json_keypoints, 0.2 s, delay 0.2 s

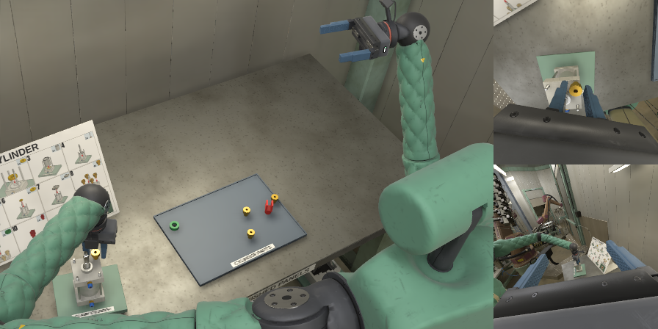R 731 -159 681, 7 99 -7, 100 -8 -6, 110. L 671 456 156, 0 0 -100, -37 -93 0, 31. Base. Camera -383 644 1656, 60 -33 -73, -37 -92 12
{"right": {"points": [722.4, -278.3, 689.7, 666.4, -153.9, 684.6, 795.9, -163.9, 677.4]}, "left": {"points": [671.1, 456.4, 276.5, 661.5, 432.4, 156.5, 680.4, 479.9, 156.4]}, "base": [0.0, 0.0, 0.000]}

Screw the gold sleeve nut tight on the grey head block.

{"right": {"points": [722.3, -278.4, 689.6, 666.3, -154.0, 684.6, 795.7, -164.0, 677.5]}, "left": {"points": [670.9, 456.0, 275.8, 665.4, 428.0, 155.9, 675.6, 483.0, 155.7]}}
